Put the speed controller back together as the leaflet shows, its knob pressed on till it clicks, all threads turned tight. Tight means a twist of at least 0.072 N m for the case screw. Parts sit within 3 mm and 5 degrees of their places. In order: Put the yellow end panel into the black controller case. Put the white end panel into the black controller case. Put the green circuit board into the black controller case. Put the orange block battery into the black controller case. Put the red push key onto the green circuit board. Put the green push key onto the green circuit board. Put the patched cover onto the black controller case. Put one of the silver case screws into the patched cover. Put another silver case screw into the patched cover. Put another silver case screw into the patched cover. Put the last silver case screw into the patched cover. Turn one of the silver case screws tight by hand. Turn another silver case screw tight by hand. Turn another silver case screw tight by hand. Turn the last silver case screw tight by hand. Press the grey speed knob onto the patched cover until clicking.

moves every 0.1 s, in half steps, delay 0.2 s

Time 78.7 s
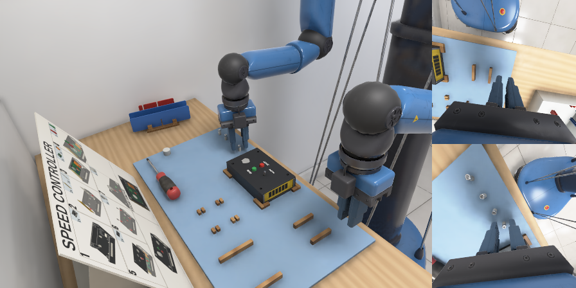C534 R506634437500600500599500516023e568582488 L553618352500600500552500414012e619582392

hold
hold
R500492500
R500478500
R500462500500492500500
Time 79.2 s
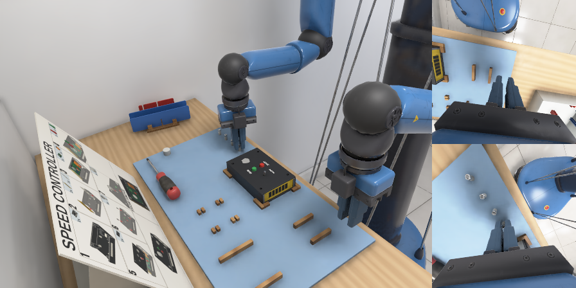C534 R506634437500600500599500516007e568582488 L553618352500600500552500414012e619582392

R501444498500480500500
R507444490500466500500
R517460477500450500500
R522478467500436500500
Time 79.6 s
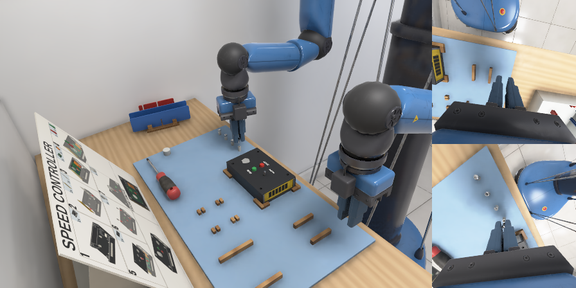C534 R506626437500600500597500523007e567582487 L553618352500600500552500414012e619582392

R528490460500430500500
R532496453498426499500
R535500451499422497500
R535500451500418500500
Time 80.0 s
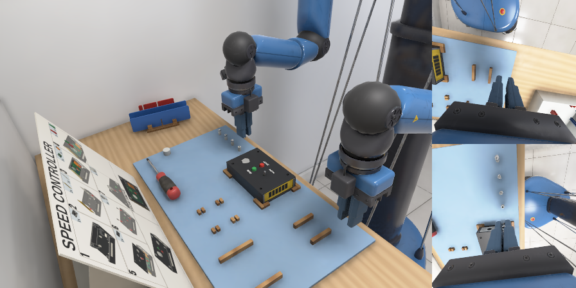C534 R511620430499600500577500564007e565582486 L553618352500600500552500414012e619582392

R536500449500416500500
R536500449498418499500
R534500448498418499500
R534500450500418500500
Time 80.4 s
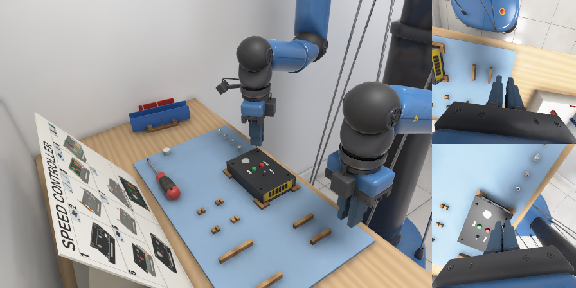C534 R519620419500600500524500597007e563582483 L553618352500600500552500414012e619582392

R535498451500418500500
R535498451499418497500
R533500452499424497500
R529504459498434499500
